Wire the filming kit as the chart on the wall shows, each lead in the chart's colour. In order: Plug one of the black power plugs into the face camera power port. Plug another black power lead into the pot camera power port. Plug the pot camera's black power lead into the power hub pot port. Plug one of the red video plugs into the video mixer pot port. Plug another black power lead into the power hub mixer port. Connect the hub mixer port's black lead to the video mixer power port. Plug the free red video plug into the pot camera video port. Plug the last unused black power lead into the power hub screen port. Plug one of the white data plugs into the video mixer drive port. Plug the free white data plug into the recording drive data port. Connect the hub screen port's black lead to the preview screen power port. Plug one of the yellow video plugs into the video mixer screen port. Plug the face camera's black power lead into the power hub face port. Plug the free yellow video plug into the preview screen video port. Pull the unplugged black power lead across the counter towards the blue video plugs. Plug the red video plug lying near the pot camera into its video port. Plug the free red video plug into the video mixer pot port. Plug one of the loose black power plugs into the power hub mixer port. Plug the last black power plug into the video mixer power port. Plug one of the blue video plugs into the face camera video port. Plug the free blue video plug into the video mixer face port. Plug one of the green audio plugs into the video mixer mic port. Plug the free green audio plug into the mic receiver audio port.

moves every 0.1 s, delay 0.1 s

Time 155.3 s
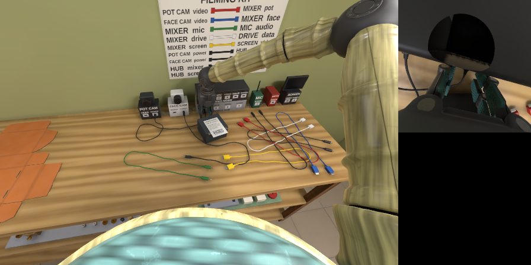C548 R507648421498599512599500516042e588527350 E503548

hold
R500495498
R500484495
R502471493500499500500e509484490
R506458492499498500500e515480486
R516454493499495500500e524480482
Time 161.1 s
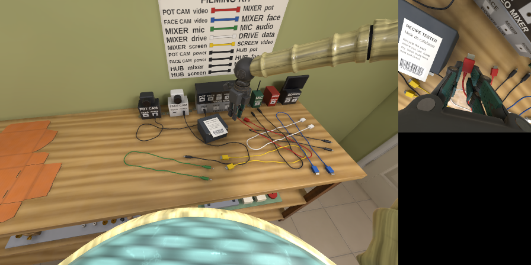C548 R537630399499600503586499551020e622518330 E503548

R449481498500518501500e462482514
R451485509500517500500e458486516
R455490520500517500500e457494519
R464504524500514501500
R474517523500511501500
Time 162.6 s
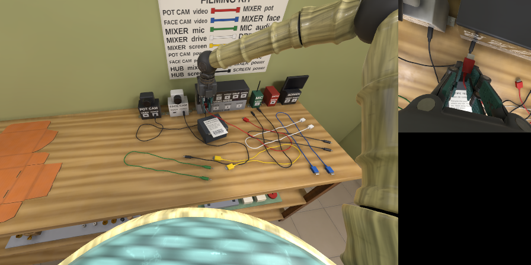C548 R506631414500600503599500516020e591519346 E503548

R493501513
R495500510
R497500508501500500500
R499500506
R499500505
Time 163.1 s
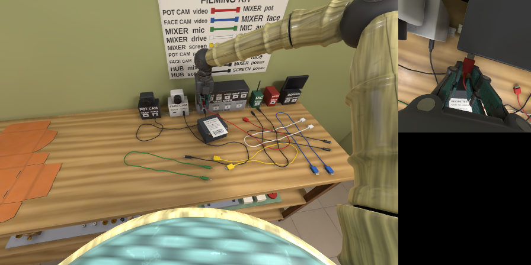C548 R504631419500600503599500516020e588521348 E503548

R499500504
R499501504
R499500505
R499500507
R498500508
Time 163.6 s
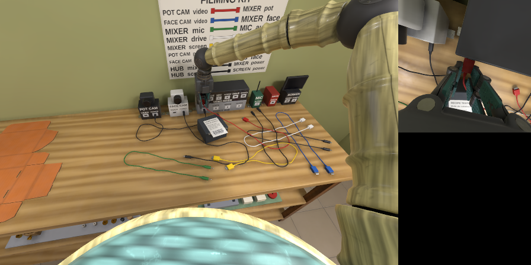C548 R503631421500600502599500516020e587522349 E503548

R498501509
R498501509
R498500509
hold
hold
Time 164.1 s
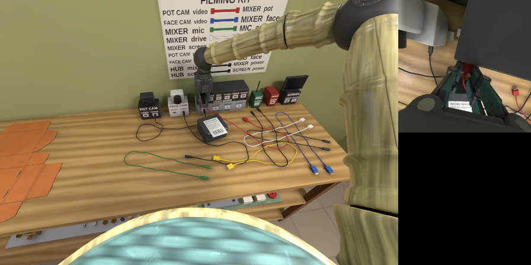C548 R503631422500600502599500516020e585523350 E503548

R499501504e504501499
R500501500
R500501499
R500500498
hold
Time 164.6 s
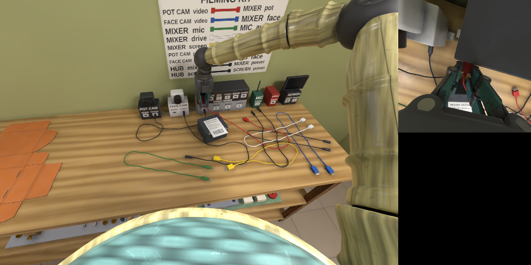C548 R504631421500600504599500516020e587522348 E503548

hold
R500499500500500500500
hold
hold
hold
R500500499500500500522
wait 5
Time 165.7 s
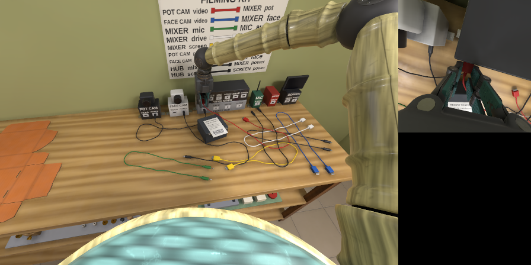C548 R504631421500600503599500517023e587522348 E503548

hold
hold
R501496498
R505486493
R515480491500499500500
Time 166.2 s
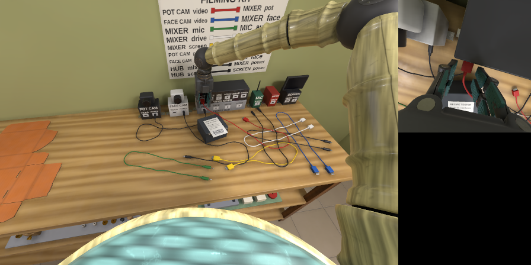C548 R504630420500600503599500516042e588520347 E503548

R534481496500497500500e531493486
R550487501501496501500e542498483
R558492505501496501500e544501482
R557494505501495500500e541503482
R557496505501495500500e540505482
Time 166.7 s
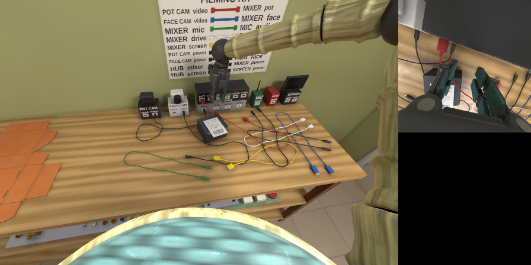C548 R527622420498600505597500523042e609518337 E503548

R558499505501496500500e538507482
R559502505501496500500e537509482
R558506505501495500500e534512483
R557511505501495500500e532514484
R553516505501496500500e528516486
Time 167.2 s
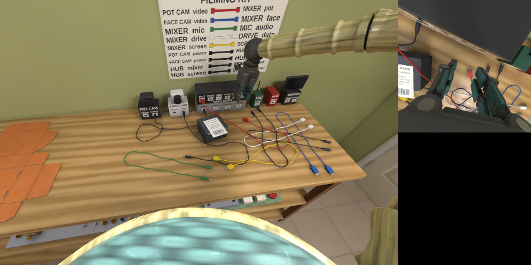C548 R559623423497600507595501531042e629524327 E503548

R546519504501496500500e523516489
R538519503501497499500e519515491
R530516503501498499500
R520512502
R508506500500499500500
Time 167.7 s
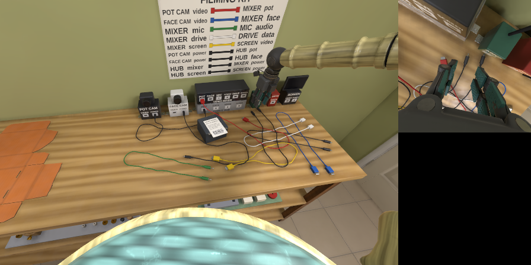C548 R581633425497600508593500537042e639531323 E503548

hold
hold
hold
hold
R499499500
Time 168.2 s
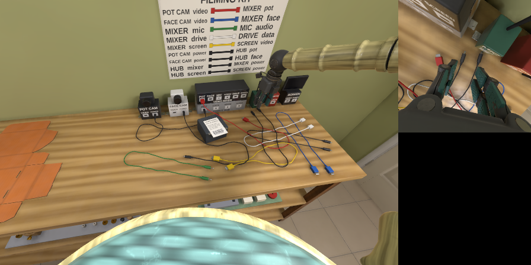C548 R582634425496600508593500538042e639532323 E503548

R499498500
hold
hold
hold
R498510499500501500491
R496520498500502500500
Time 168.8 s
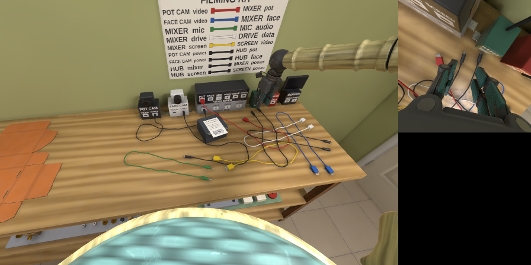C548 R582634426496600508593500537042e639532323 E503548

R495528497500502500500e497510507
R495532497500502500500e498513507
R496532497500502500500e497513508
R497527498e497511507
R498520499e498508505
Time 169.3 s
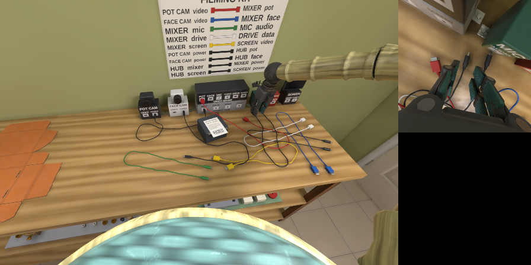C548 R579649424497600508594501534033e637538328 E503548

R499512500e499506503
R500506499e500504502
R500502499e501502500
hold
hold
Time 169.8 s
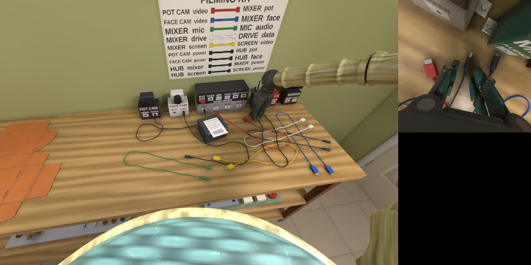C548 R579654424497600508594500534033e637540329 E503548

R500501500500500500490
R500500500500500500490
R500501500500500500490
R499500500501500500490
R499500500501500500490
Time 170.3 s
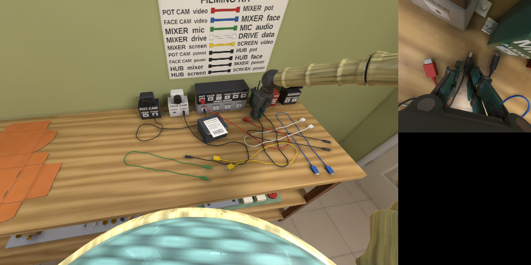C548 R579654424497600508594500534013e637539328 E503548

R499500500500500500487
hold
hold
hold
hold
hold
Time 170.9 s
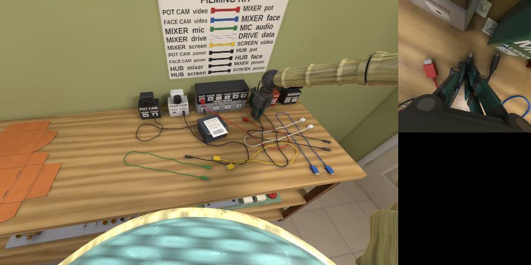C548 R579654424497600508594500534012e637539328 E503548

R498487497500501500500
R492474494500502500500
R476469490501504500500e495480496
R460474486501506500500e488480502
R450485484501507499500e480481508
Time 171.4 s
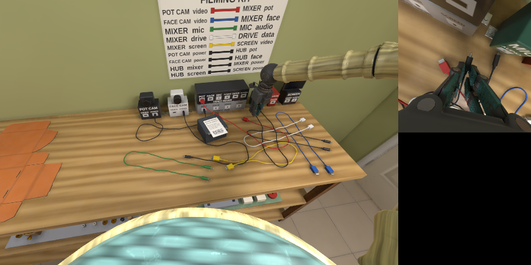C548 R570643420497599510596500528012e634531327 E503548

R448496484500508500500e475485513
R453506487500507501500e475491515
R460512491501506501500e476497516
R473515499
R486512507500502500500
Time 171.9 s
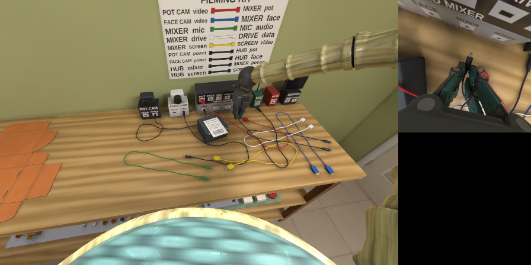C548 R547646414499599511599499517012e622527335 E503548

R495507507
hold
R500499500
R499499500
hold
